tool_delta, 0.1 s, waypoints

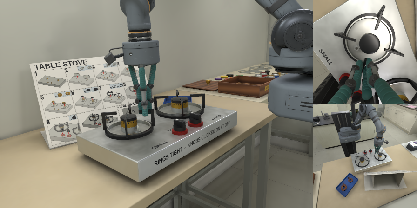R -44 226 742, 1 100 0, -87 1 49, 10. Camera 356, -1 27 96, 100 5 0

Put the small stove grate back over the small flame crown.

R499499501500500501491
